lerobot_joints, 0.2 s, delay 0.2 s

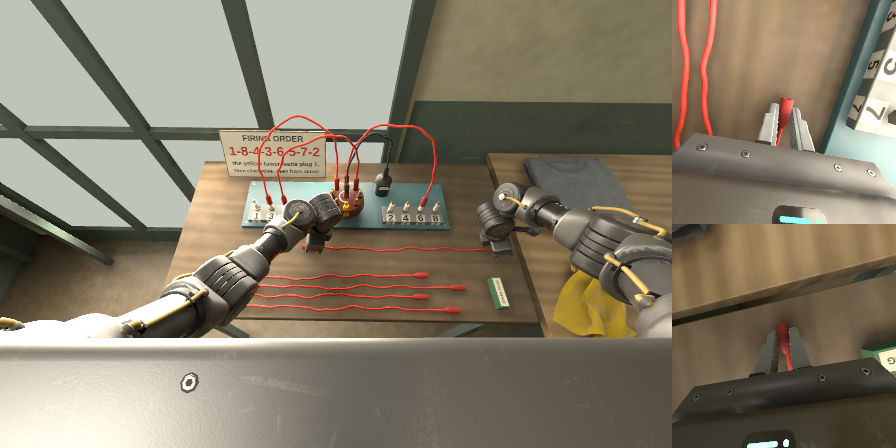R joints 46 36 -75 51 -61 -47 8, 489 -513 16, -1 -50 -87, -100 2 0, 16. L joints 28 -5 -37 54 -27 -88 -29, 500 83 15, 0 26 -96, 100 -1 0, 16. Torso joints 919. Base. Head 0 60. Camera 117 0 818, 50 0 -87, 0 -100 0
{"right_j1.pos": 45.6, "right_j2.pos": 35.8, "right_j3.pos": -75.4, "right_j4.pos": 50.7, "right_j5.pos": -60.9, "right_j6.pos": -47.4, "right_j7.pos": 8.5, "right_grip.pos": 15, "left_j1.pos": 28.5, "left_j2.pos": -4.8, "left_j3.pos": -37.3, "left_j4.pos": 54.0, "left_j5.pos": -26.8, "left_j6.pos": -88.3, "left_j7.pos": -29.1, "left_grip.pos": 14, "t1.pos": 918.8, "forward.pos": 0.0, "left.pos": 0.0, "turn_left.pos": 0.0, "pan.pos": -0.1, "tilt.pos": 60.0}

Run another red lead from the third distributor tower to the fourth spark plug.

{"right_j1.pos": 45.5, "right_j2.pos": 36.6, "right_j3.pos": -74.9, "right_j4.pos": 52.7, "right_j5.pos": -61.7, "right_j6.pos": -48.2, "right_j7.pos": 10.0, "right_grip.pos": 0, "left_j1.pos": 27.8, "left_j2.pos": -4.4, "left_j3.pos": -36.5, "left_j4.pos": 56.4, "left_j5.pos": -27.3, "left_j6.pos": -89.6, "left_j7.pos": -28.9, "left_grip.pos": 0, "t1.pos": 918.8, "forward.pos": 0.0, "left.pos": 0.0, "turn_left.pos": 0.0, "pan.pos": 0.0, "tilt.pos": 60.0}
